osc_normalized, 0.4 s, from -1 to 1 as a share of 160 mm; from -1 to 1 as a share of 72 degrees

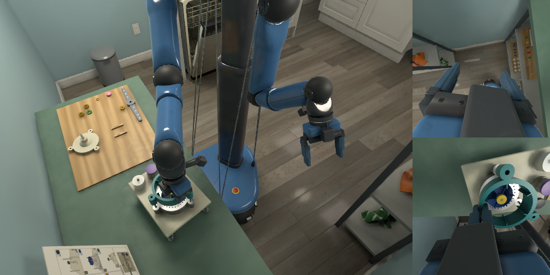R 577 157 183, 0 0 -100, -33 -94 0, 9. L 254 497 237, 24 40 -88, 66 -73 -15, 94. Base. Camera 838 447 930, -52 -35 -78, -52 86 -4

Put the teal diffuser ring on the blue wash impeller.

[0.002, 0.000, -0.063, 0.000, 0.000, 0.000, 1.00, 0.000, 0.000, 0.000, 0.000, 0.000, 0.000, -1.00, 0.000, 0.000, 0.000]
